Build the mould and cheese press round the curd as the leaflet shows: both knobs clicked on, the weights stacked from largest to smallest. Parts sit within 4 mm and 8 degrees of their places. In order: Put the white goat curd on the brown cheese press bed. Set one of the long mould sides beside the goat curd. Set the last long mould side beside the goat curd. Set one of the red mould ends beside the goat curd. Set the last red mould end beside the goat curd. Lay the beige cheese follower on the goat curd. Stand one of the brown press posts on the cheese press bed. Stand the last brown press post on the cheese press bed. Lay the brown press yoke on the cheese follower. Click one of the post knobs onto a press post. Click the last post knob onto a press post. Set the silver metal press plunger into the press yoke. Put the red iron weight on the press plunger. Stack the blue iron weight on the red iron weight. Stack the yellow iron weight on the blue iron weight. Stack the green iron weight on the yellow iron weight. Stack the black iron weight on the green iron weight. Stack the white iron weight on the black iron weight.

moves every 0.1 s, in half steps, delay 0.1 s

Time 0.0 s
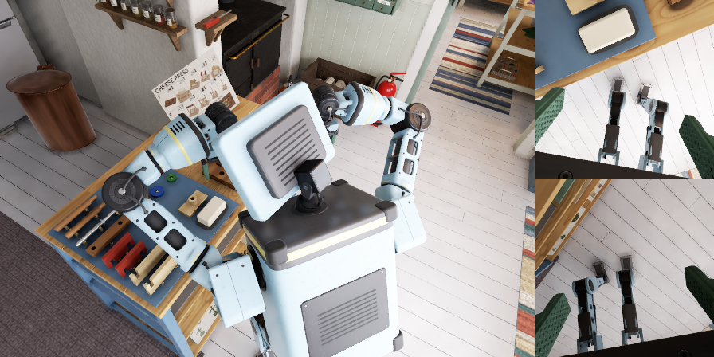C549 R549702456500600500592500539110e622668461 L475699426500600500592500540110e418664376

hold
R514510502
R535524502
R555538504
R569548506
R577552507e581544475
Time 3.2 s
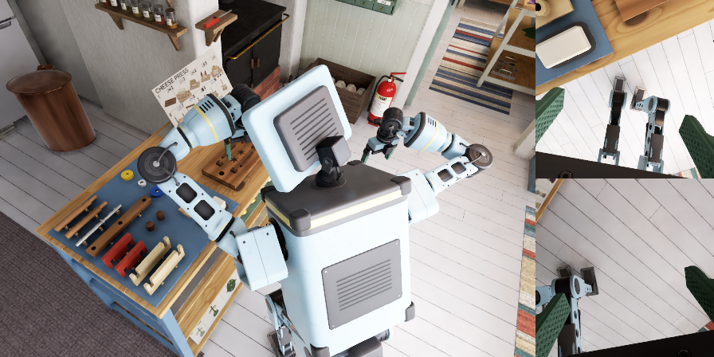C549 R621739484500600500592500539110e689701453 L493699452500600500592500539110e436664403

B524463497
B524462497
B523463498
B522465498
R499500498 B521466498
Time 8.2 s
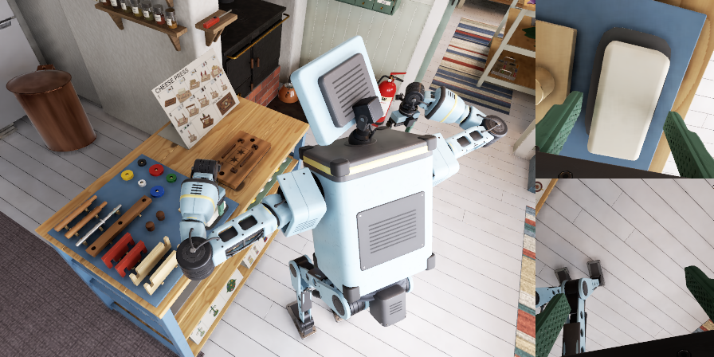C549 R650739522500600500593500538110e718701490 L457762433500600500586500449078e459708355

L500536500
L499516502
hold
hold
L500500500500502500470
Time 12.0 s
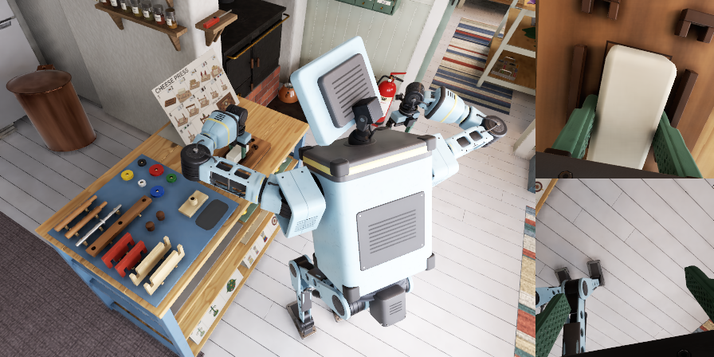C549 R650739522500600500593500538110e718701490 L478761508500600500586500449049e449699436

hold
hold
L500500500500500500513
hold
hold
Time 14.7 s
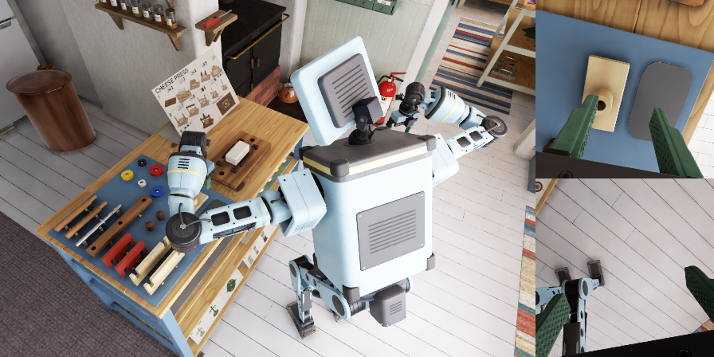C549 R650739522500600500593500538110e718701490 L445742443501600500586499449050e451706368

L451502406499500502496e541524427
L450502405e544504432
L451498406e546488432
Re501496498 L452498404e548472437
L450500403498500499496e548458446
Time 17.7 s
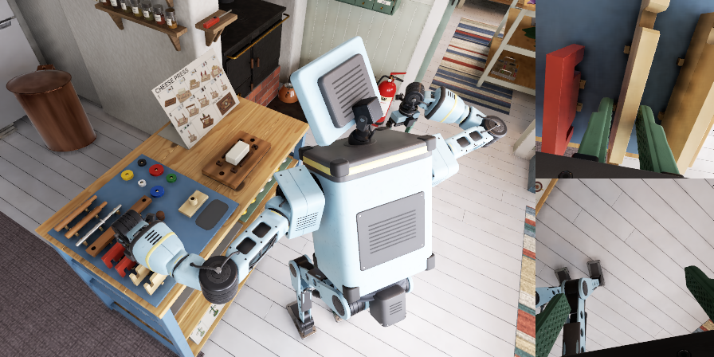C549 R650739522500600500593500538110e718701490 L410757376501600500586499449012e477702337

hold
hold
L500496500
L500478500e500502500
L501458504e500498500
L507450517e492492506
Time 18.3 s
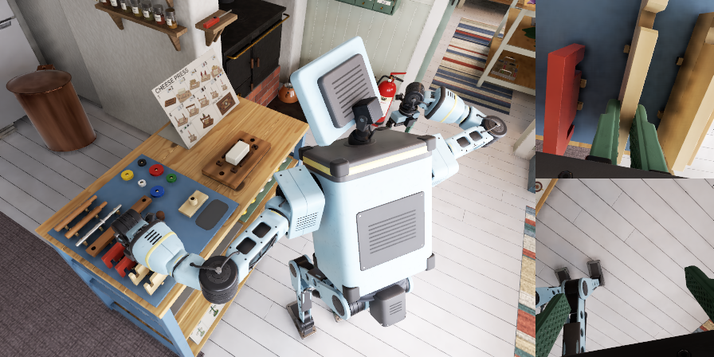C549 R650739522500600500593500538110e718701490 L410754377501600500586500449011e477701337

L513452533501500498500
L520468550499500498500
L528484565497500497500
L532490579497500495500
L537490591497500495500e466502529
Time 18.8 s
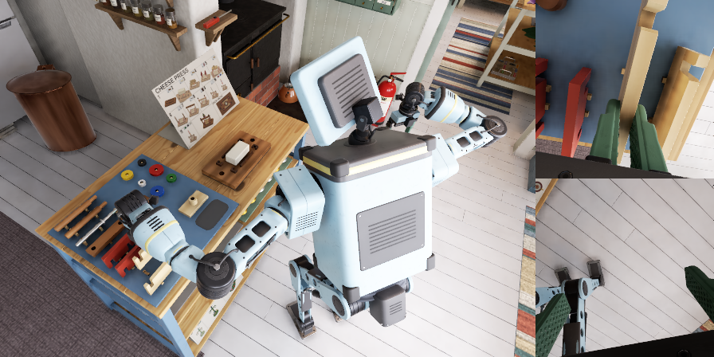C549 R650739522500600500593500538110e718701490 L416745389502600499586497449011e473699341

L540490596e462506534
L540492596497500495500
L540492596497500495500
L540490596497500495500
L540490594497500495500
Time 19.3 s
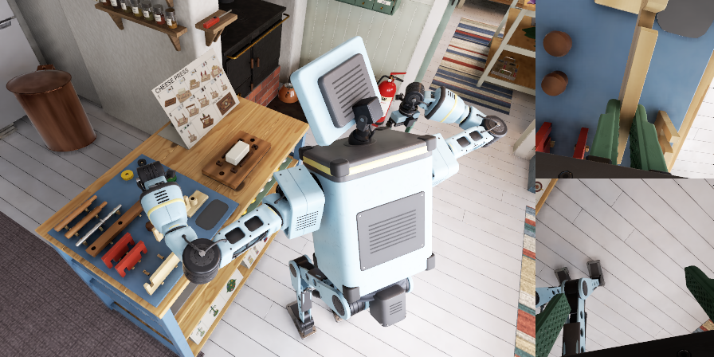C549 R650739522500600500593500538110e718701490 L426742415506600496586493449011e461699353

L540492596
L540492596497500497500
L540490596497500495500
L540490596497500495500
L540490596497500495500
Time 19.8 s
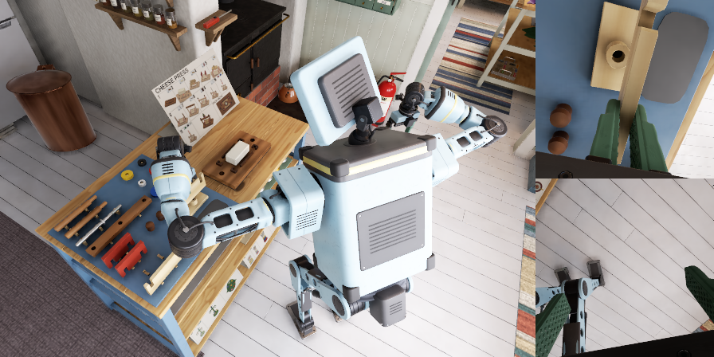C549 R650739522500600500593500538110e718701490 L437740441510599493586488450011e449701374

L540492596
L540492596499500498500
L540490596497500495500e482506599
L540490596497500495500e490500601
L540490596497500497500e497496599
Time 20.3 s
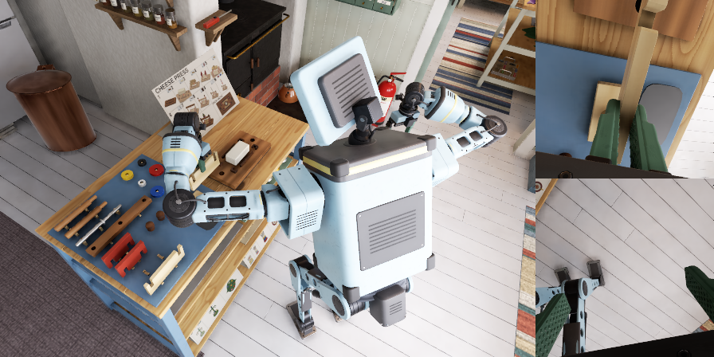C549 R650739522500600500593500538110e718701490 L448737468514598490585483450011e443703401

L540492594499500498500e504498597
L540492594499500496500e510490597
L540492594497500495500e517476595
L537492591e523470591
L534496586499500498500e526480579
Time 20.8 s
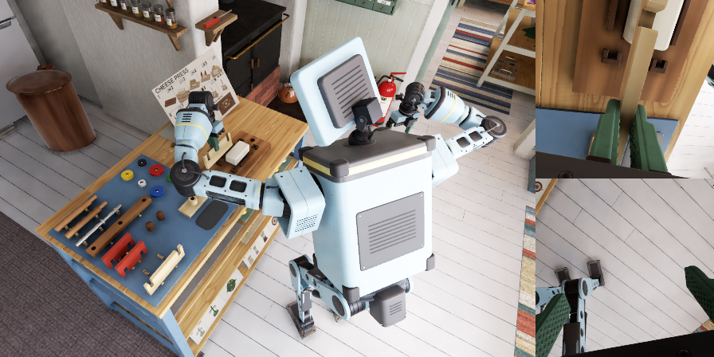C549 R650739522500600500593500538110e718701490 L459735494518598487584478451011e446699428

L530512572
L524530560499500498500
L515540540
L508544521
L504534507
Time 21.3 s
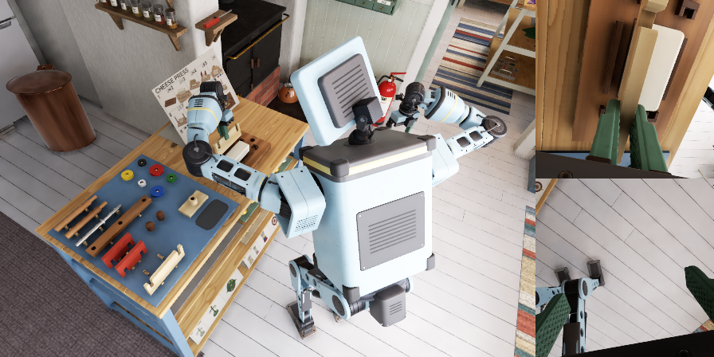C549 R650739522500600500593500538110e718701490 L466741510519597485584476451011e451701441

L501524502
L500512500
hold
hold
L500506500
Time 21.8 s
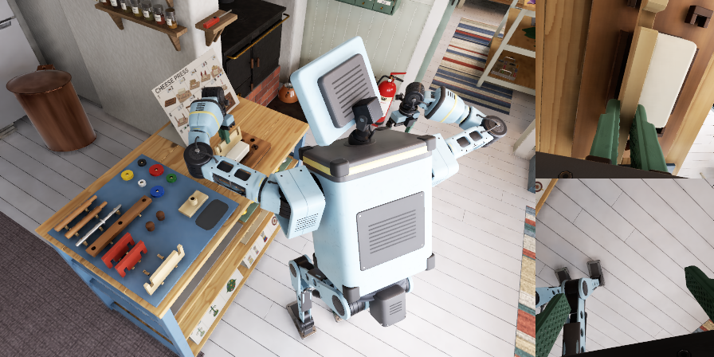C549 R650739522500600500593500538110e718701490 L466746510519597486584476451011e451702441

L500512500502500501500
L500514500
L500510500
L501506502
L503502503
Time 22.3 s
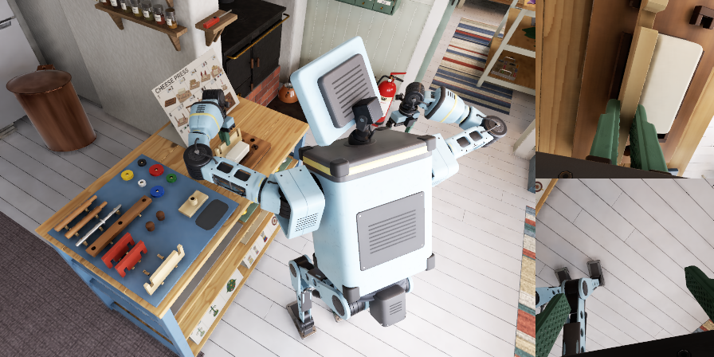C549 R650739522500600500593500538110e718701490 L466748511519597487584477451011e451703441

L501502502502500499500
L500504500503500497500
L498504501504500499500
L495502503503500503500
L498502499506500508500
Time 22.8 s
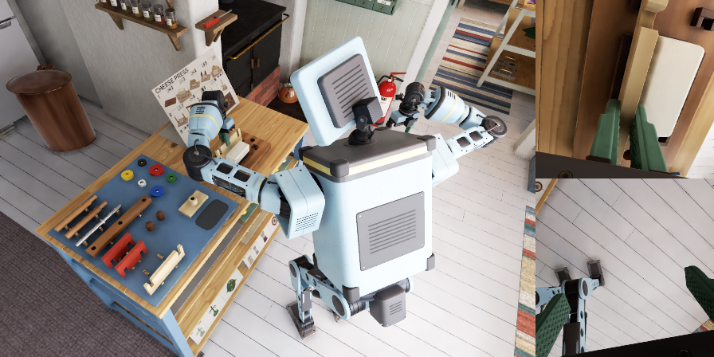C549 R650739522500600500593500538110e718701490 L466749511519597488584477451011e451704440

L501504496510500514500
L506508495513500519500
L508508494513500521500
L507508496511500520500
L507508498508500515500e495492488
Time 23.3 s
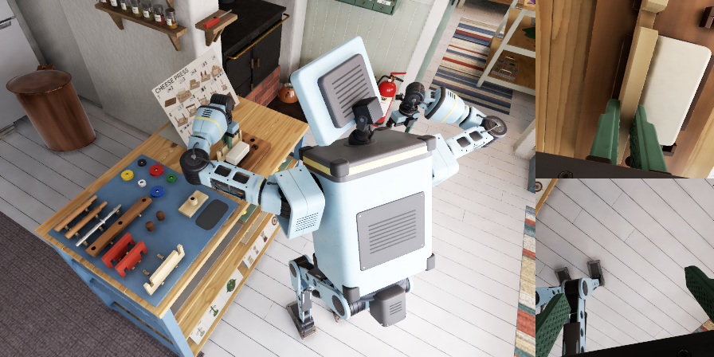C549 R650739522500600500593500538110e718701490 L468751510503600499586496449011e448704435

L503506497504500507500
hold
L500500500
hold
L502500501500500500514
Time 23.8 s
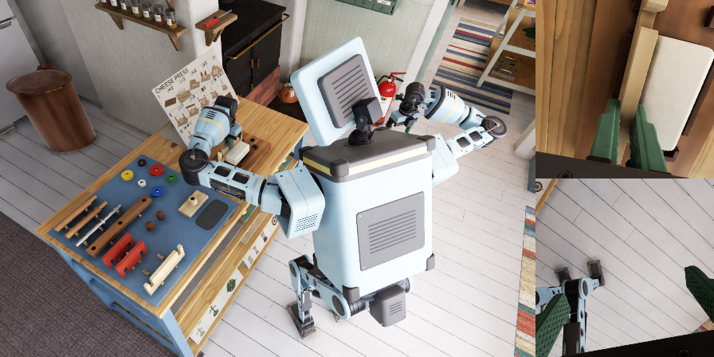C549 R650739522500600500593500538110e717701490 L468752509500600500586500449011e448703434

hold
L500500500
hold
hold
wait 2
L500476500
